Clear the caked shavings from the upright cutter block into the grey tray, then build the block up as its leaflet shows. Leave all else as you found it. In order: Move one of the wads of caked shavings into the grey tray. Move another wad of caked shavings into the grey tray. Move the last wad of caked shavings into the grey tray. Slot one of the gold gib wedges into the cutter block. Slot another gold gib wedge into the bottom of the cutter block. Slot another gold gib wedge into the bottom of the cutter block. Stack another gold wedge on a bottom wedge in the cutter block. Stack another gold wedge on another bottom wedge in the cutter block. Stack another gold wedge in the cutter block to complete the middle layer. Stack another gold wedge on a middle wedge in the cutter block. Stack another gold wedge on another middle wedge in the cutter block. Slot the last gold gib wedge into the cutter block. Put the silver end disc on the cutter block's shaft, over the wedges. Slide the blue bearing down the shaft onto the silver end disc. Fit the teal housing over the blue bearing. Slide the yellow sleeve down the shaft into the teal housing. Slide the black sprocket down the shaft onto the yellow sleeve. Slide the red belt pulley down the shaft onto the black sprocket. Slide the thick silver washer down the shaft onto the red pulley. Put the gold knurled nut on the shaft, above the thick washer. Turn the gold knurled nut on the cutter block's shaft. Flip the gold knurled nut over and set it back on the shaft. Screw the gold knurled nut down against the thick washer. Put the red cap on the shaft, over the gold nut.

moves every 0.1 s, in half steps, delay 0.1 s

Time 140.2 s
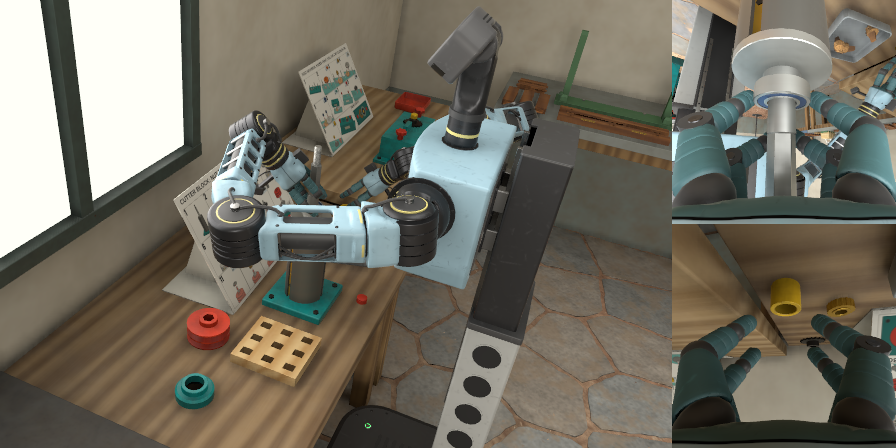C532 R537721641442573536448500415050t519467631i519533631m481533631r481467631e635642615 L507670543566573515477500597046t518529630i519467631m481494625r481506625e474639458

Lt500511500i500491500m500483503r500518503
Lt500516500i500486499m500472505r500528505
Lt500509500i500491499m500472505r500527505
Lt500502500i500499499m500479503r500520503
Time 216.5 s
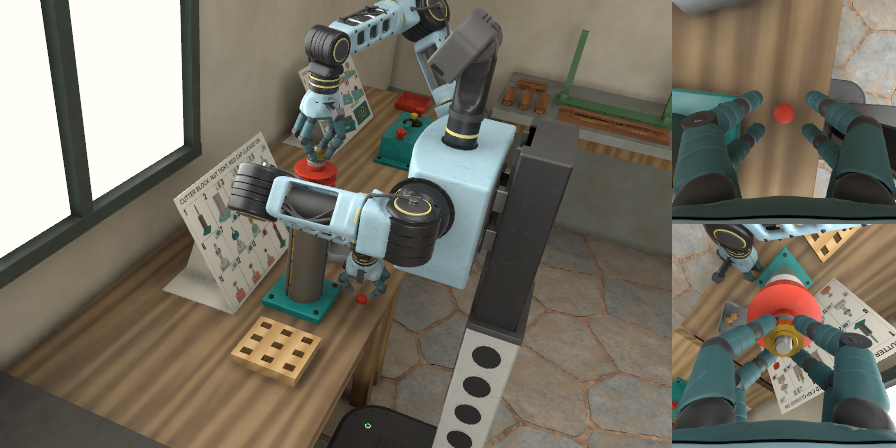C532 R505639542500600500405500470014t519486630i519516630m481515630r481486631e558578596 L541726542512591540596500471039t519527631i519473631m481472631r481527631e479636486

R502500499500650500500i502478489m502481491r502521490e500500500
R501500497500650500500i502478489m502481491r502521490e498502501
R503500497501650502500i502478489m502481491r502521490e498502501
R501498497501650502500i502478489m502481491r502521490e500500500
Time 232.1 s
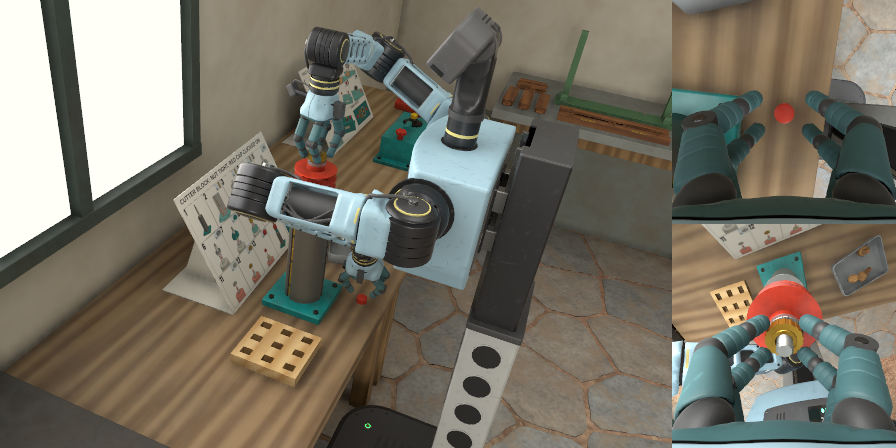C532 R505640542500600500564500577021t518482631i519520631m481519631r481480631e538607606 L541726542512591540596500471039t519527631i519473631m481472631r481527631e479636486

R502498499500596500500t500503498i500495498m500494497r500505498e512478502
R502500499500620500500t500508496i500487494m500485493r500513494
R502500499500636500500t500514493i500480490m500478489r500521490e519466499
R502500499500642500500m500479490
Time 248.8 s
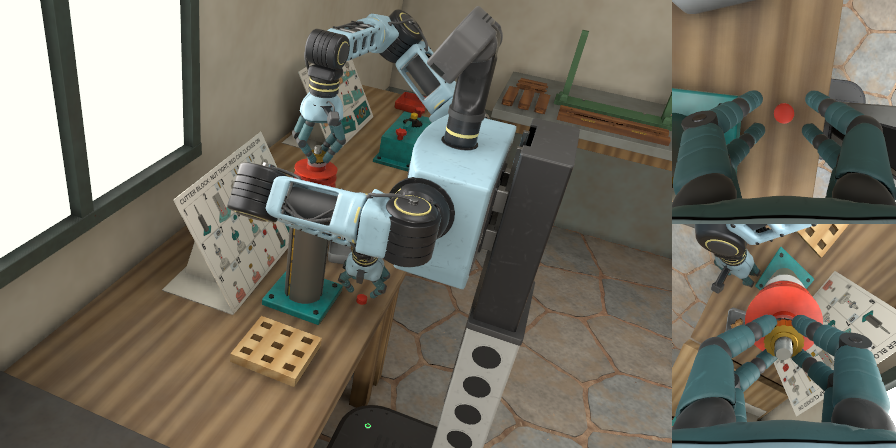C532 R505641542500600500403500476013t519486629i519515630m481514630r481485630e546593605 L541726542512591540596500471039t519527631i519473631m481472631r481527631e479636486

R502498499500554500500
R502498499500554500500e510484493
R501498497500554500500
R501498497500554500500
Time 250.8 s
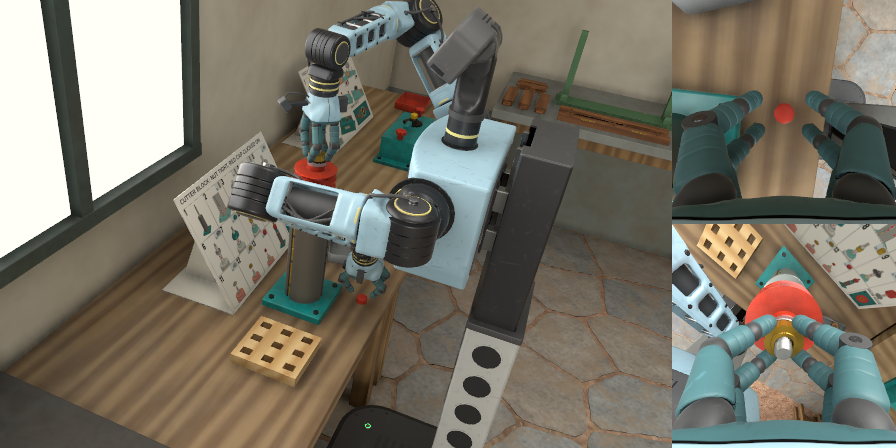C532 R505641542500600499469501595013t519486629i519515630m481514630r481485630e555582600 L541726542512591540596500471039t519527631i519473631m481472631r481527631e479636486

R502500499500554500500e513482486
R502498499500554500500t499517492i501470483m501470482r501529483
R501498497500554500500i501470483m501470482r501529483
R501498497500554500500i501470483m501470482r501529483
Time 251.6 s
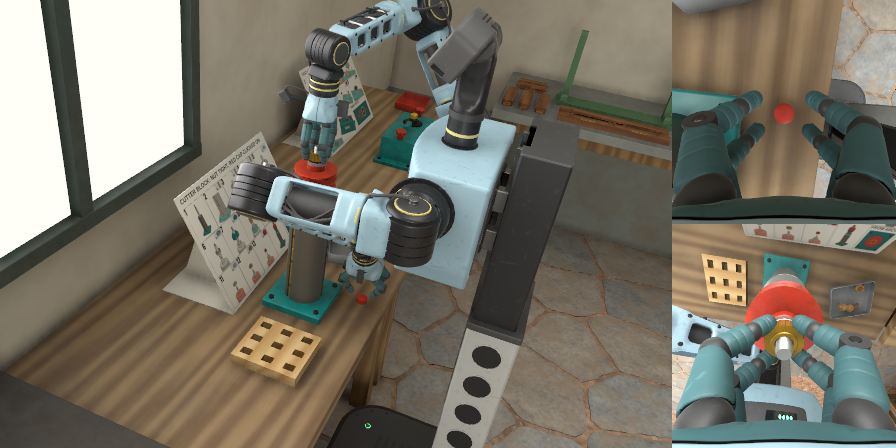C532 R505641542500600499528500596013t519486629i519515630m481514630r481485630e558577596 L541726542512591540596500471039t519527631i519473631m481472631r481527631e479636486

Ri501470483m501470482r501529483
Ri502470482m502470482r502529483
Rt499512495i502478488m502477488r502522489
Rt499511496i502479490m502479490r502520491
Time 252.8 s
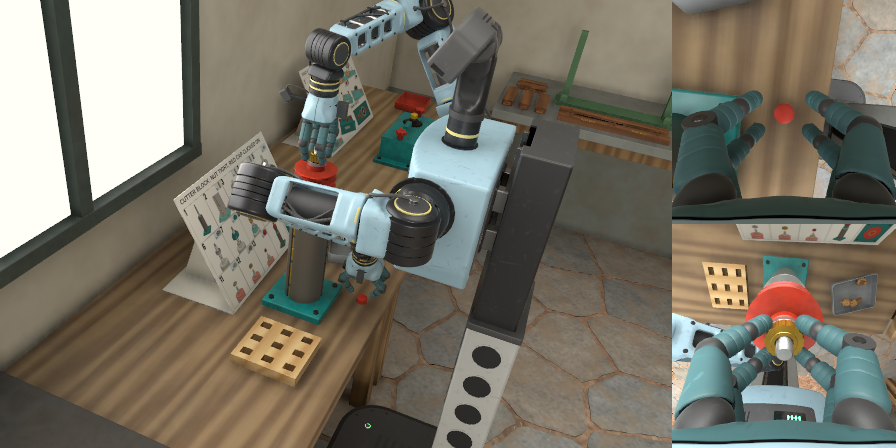C532 R505641542500600500530500596022t519481630i519519630m481519631r481481630e559576595 L541726542512591540596500471039t519527631i519473631m481472631r481527631e479636486

R504500498500406500500t499494501i500506501m500507501r500494501
R502500499500386500500m500502501e473532524
R502500499500372500500i500500501
R501500497500368500500m500499500
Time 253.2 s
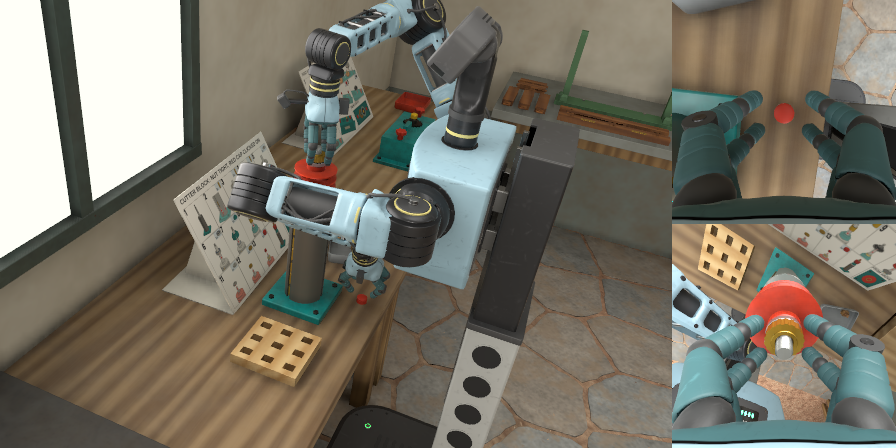C532 R505641542500600500479500598036t518474631i519526631m481526631r481474631e556580598 L541726542512591540596500471039t519527631i519473631m481472631r481527631e479636486

R502498499500366500500e471536523
R502498499500364500500
R502500499500364500500
R502500499500364500500e474536515
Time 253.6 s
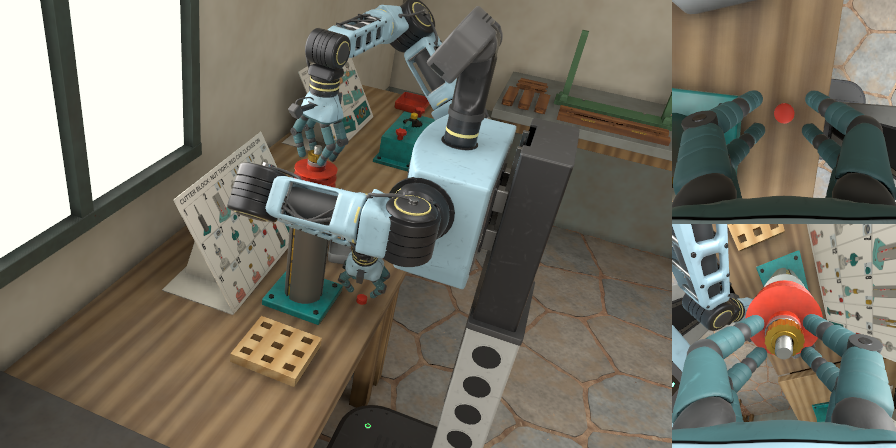C532 R505641542500600500419500558035t518474631i519525631m481526631r481474631e552586602 L541726542512591540596500471039t519527631i519473631m481472631r481527631e479636486

R502500499500364500500
R501500497500364500500
R501500497500364500500e476536510
R502500499500364500500
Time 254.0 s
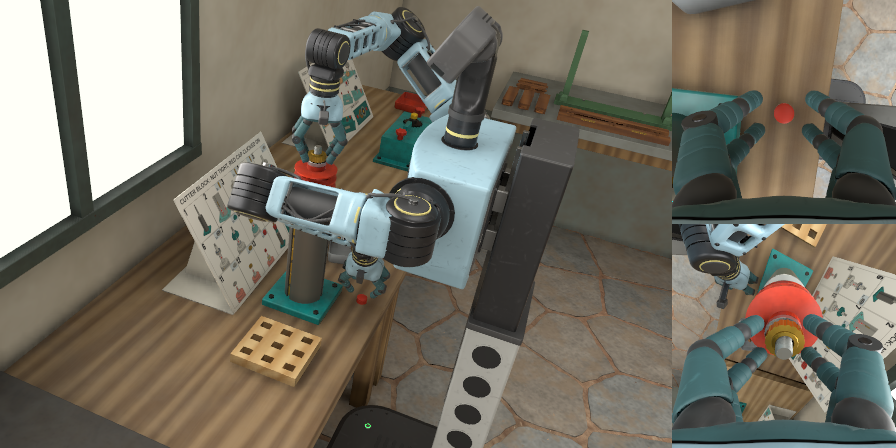C532 R505641542500600500401500487035t518474631i519525631m481526631r481474631e547592605 L541726542512591540596500471039t519527631i519473631m481472631r481527631e479636486

R502500499500364500500
R502500499500368500500e479532507
R502500499500384500500
R501500497500404500500
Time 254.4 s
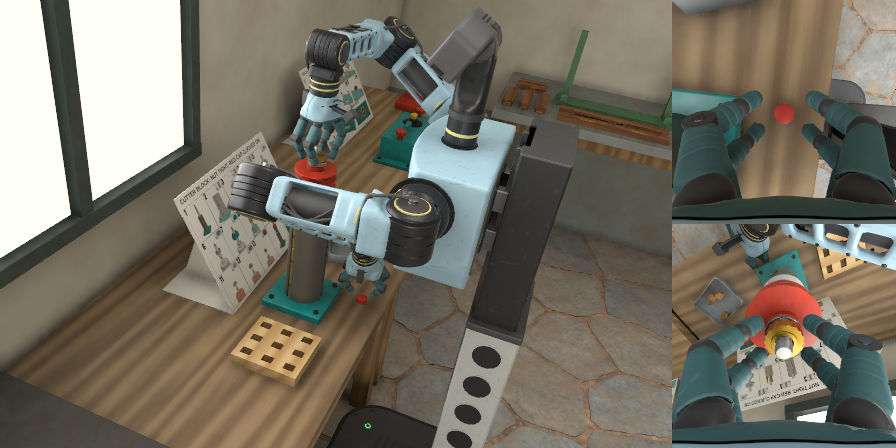C532 R505641542500600500435500424035t518474631i519525631m481526631r481474631e544597606 L541726542512591540596500471039t519527631i519473631m481472631r481527631e479636486

R501498497500438500500
hold
hold
R502500499502496499500
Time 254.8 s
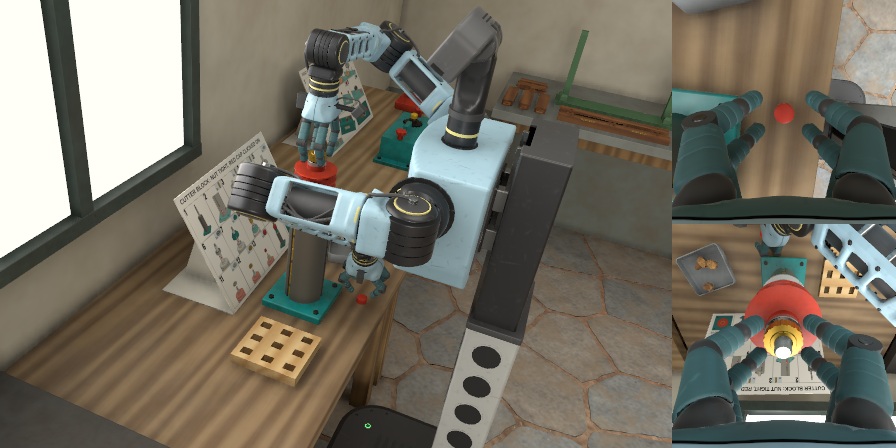C532 R505641541500600499465500406035t518474631i519525631m481526631r481474631e542600607 L541726542512591540596500471039t519527631i519473631m481472631r481527631e479636486

hold
hold
R502500499500506500500t500506500i500494500m500494500r500506500
R502500499500516500500t500512500i500488500m500488500r500512500
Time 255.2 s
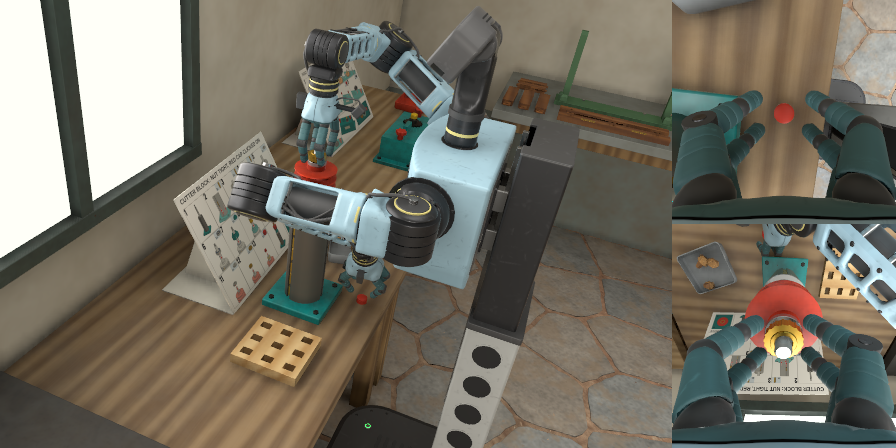C532 R505641542501600500466500406035t518474631i519525631m481526631r481474631e542600606 L541726542512591540596500471039t519527631i519473631m481472631r481527631e479636486

R504500498500540500500t500512500i500487500m500488500r500512500
R504498498500562500500t500504500i500497500m500496500r500504500e512482497
R502498499500576500500t500505497i500490496m500490496r500510496
R501500497500580500500t500514493i500477488m500477488r500522489
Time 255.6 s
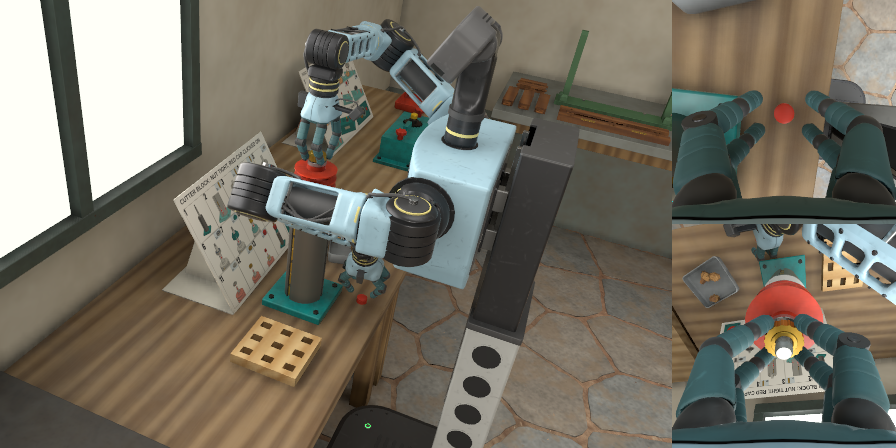C532 R505641542501600500446500416018t518483632i519518632m481518632r481482632e542599606 L541726542512591540596500471039t519527631i519473631m481472631r481527631e479636486

R502498499500570500500t500521489i500467480m500467480r500532481
R502498499500560500500i500469482m500469482
R502498499501554502500r500530483
R502498499501552502500e511482495
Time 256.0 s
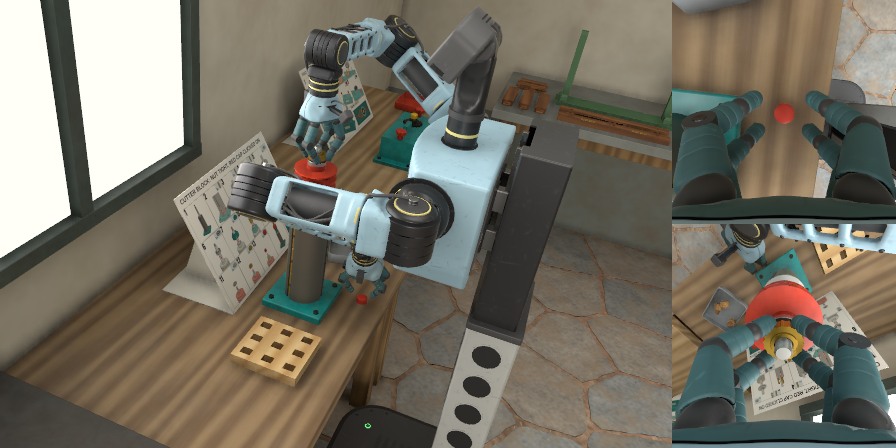C532 R505641542501600500418501442013t519485629i519514630m481515630r481485630e544597606 L541726542512591540596500471039t519527631i519473631m481472631r481527631e479636486

R502500499500552500500
R501498497500554500500
R501498497500554500500
R502498499500554500500
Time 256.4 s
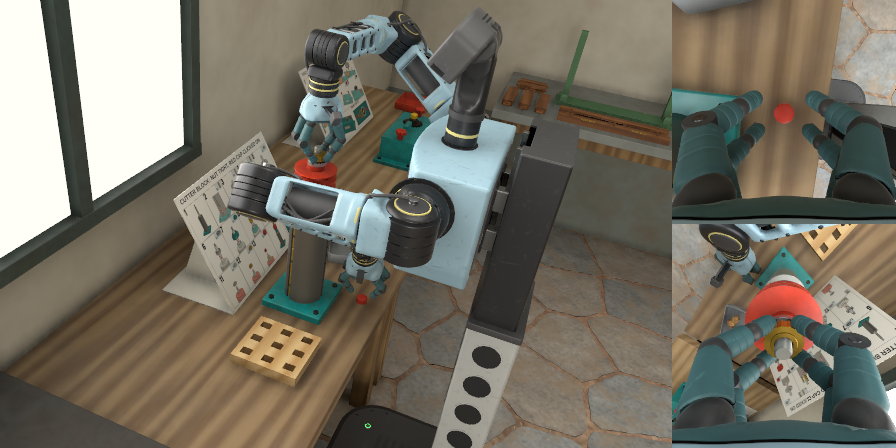C532 R505641542501600500405501469013t519486629i519514630m481515630r481485630e546594605 L541726542512591540596500471039t519527631i519473631m481472631r481527631e479636486

R504498498500554500500
R502498499500554500500
R501500497500554500500e511482495
R501498497501554502500
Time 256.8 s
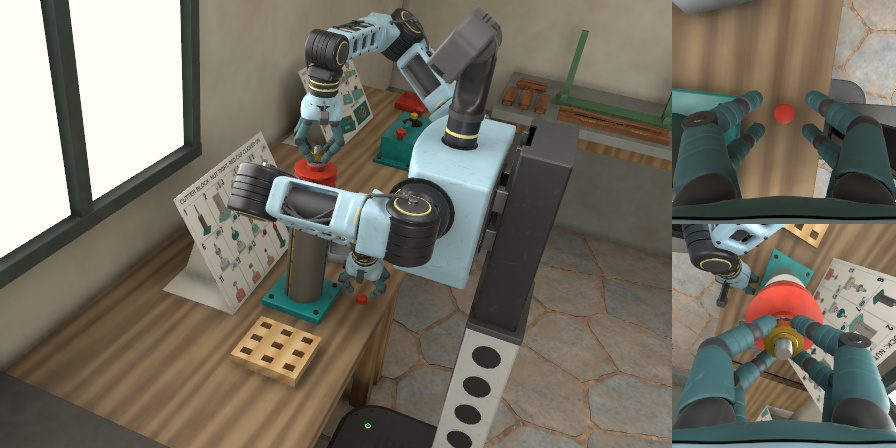C532 R505641542501600500400501498013t519486629i519514630m481515630r481485630e547592605 L541726542512591540596500471039t519527631i519473631m481472631r481527631e479636486

R504498498501554502500
R503498497500554500500
R502498499500554500500
R502498499500554500500
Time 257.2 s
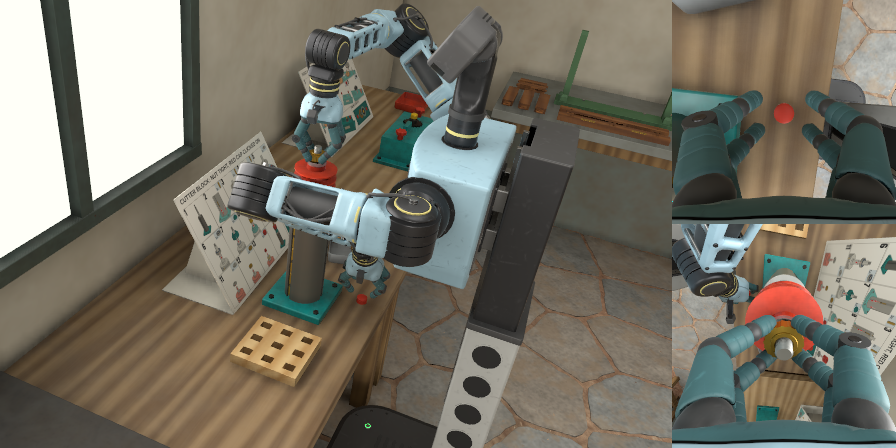C532 R505641541500600500404500528013t519486629i519514630m481515630r481485630e549589604 L541726542512591540596500471039t519527631i519473631m481472631r481527631e479636486

R502498499500554500500
R504498498500554500500t499517492e511484491
R502500499500554500500
R502498499501554502500
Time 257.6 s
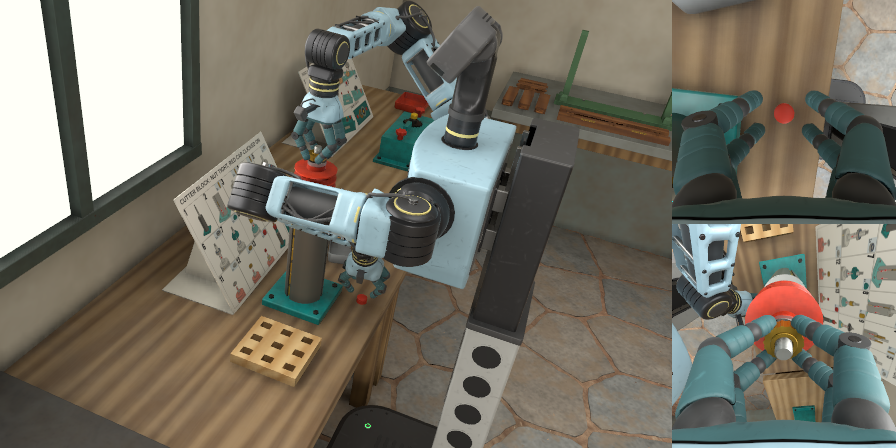C532 R505641542500600500416501555013t519485629i519514630m481515630r481485630e550588603 L541726542512591540596500471039t519527631i519473631m481472631r481527631e479636486

R501498497500554500500
R501498497500554500500
R501498497500554500500
R502500499500554500500e512482488
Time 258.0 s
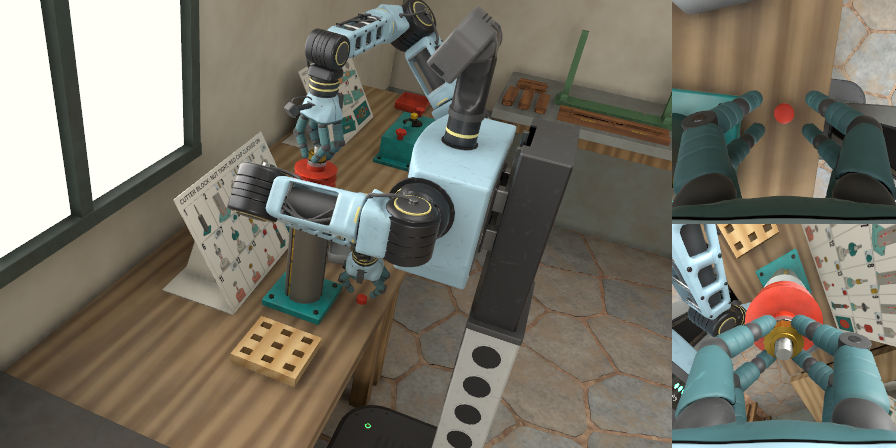C532 R505641542500600499436501577013t519485629i519514630m481515630r481485630e552585602 L541726542512591540596500471039t519527631i519473631m481472631r481527631e479636486

R504498498501554502500
R502498499500554500500
R503498497500554500500
R501498497500554500500
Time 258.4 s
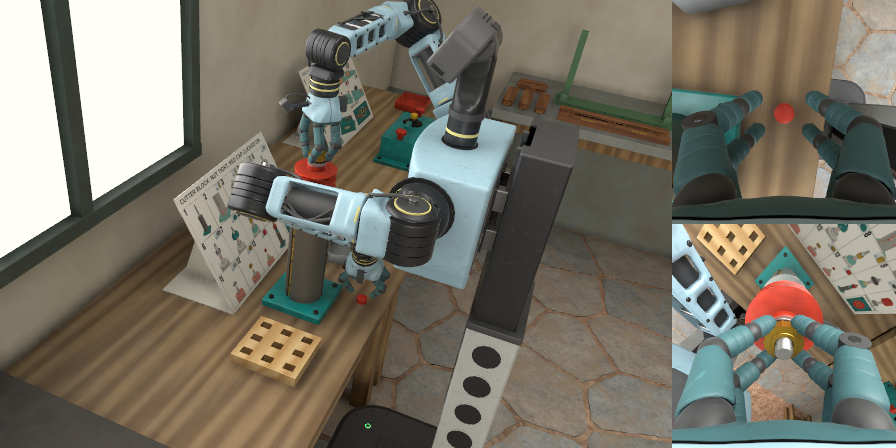C532 R505641542500600499462501592013t519485629i519514630m481515630r481485630e554582600 L541726542512591540596500471039t519527631i519473631m481472631r481527631e479636486

R502498499500554500500
R502498499500554500500
R502498499502554499500
R501498497503554501500e513482484
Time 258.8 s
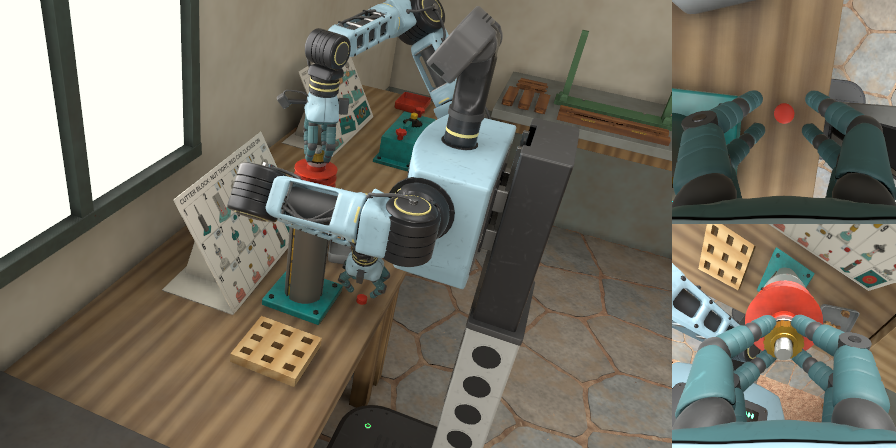C532 R505641542500600499491501600013t519485629i519514630m481515630r481485630e556581599 L541726542512591540596500471039t519527631i519473631m481472631r481527631e479636486

R501500497500554500500
R503498497501554502500
R502498499500554500500
R502498499500550500500
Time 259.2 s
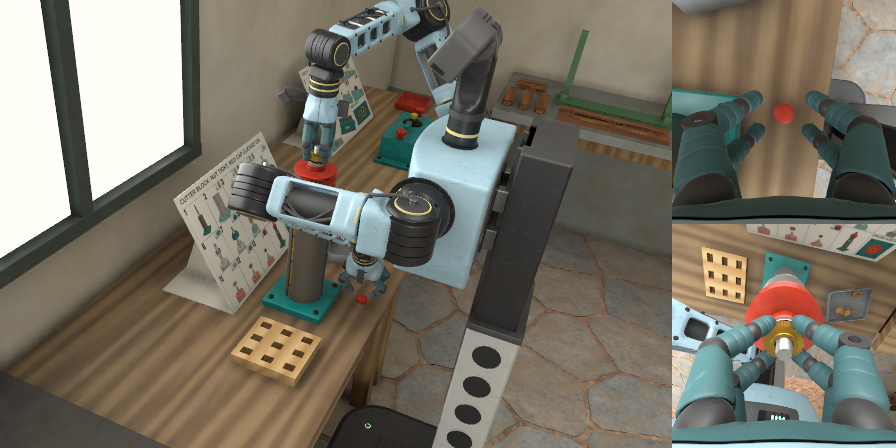C532 R505641542500600500521500598013t519485629i519514630m481515630r481485630e557578596 L541726542512591540596500471039t519527631i519473631m481472631r481527631e479636486

R502498499500536500500e510488487
hold
Rt499515494i501474486m501474486r501526486
Rt499511496i501479490m501479490r501520490
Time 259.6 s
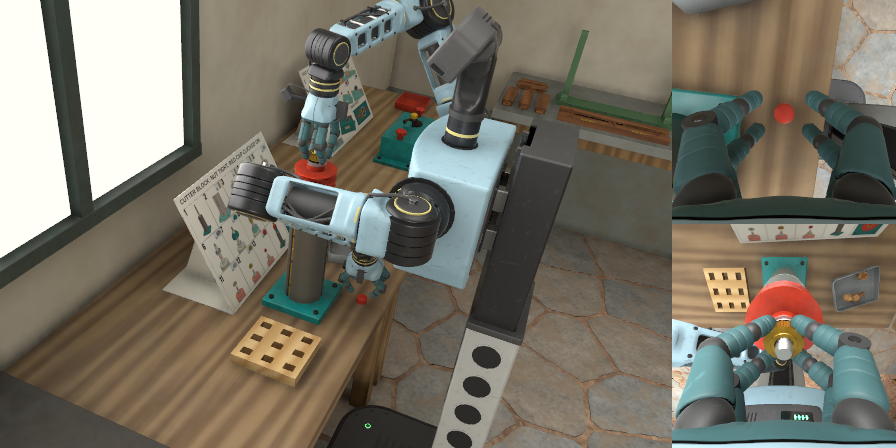C532 R505641542500600500539500592013t519485629i519514630m481515630r481485630e559576595 L541726542512591540596500471039t519527631i519473631m481472631r481527631e479636486

R502500499500502500500i501479490m501479490r501520490
Ri501479490m501479490r501521490
Ri501479490m501479490r501521490
Rt500509497i501484493m501484493r501516493
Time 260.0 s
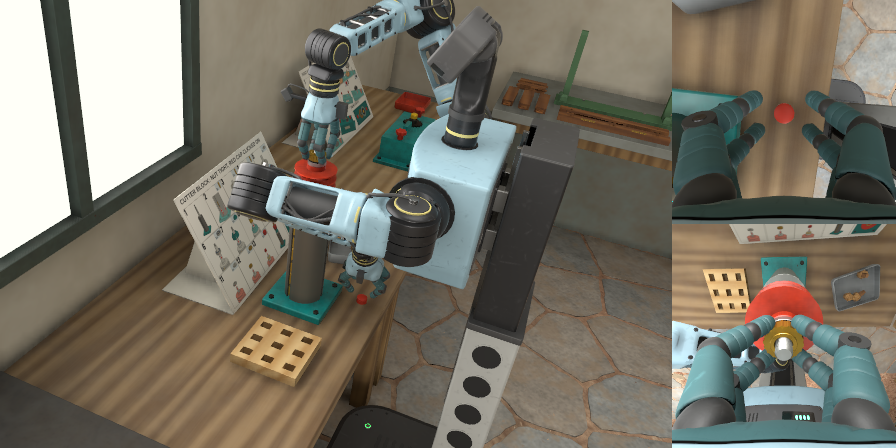C532 R505641542500600500540500592014t519485630i519514630m481515630r481485630e559576594 L541726542512591540596500471039t519527631i519473631m481472631r481527631e479636486

R501498497500494500500t500503499i500495498m500495498r500506498
R501498497500488500500t500499500i500501500m500501500r500499500
R501498497501480502500t500497500i500503500m500503500r500497500
R502498499501472502500t500495500i500504500m500504500r500495500
R502498499500454500500t500491500i500509500m500508500r500492500
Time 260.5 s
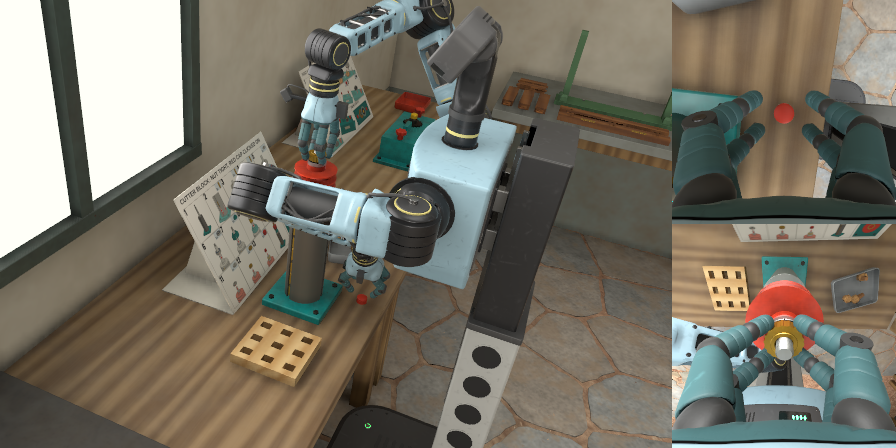C532 R505641542500600500536500593018t519483630i519517630m481517630r481483630e559576595 L541726542512591540596500471039t519527631i519473631m481472631r481527631e479636486

R504498498500432500500t500492500i500509500m500509500r500492500
R502500499500404500500t500495501i500506501m500506501r500495501e479526522
R502500499500382500500
R502500499500368500500
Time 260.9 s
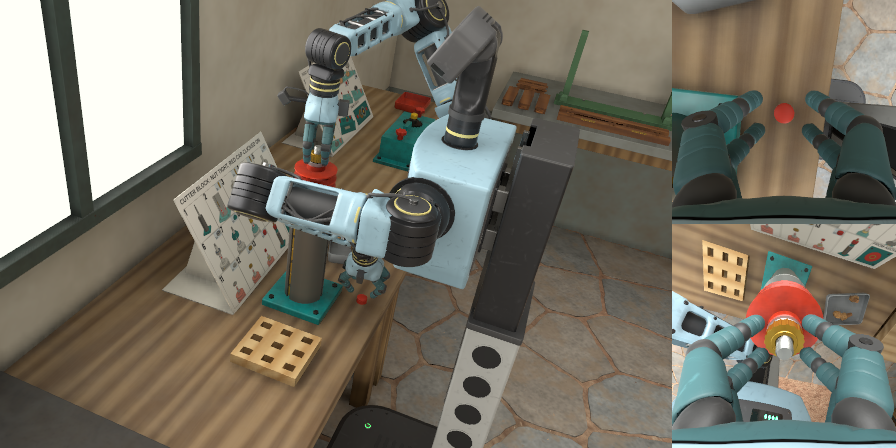C532 R505641542500600500504500600035t519474630i519525631m481525630r481475631e557579597 L541726542512591540596500471039t519527631i519473631m481472631r481527631e479636486

R502500499500362500500e470538526
R502500499500360500500
R502500499500360500500
R501500497500360500500e473538518
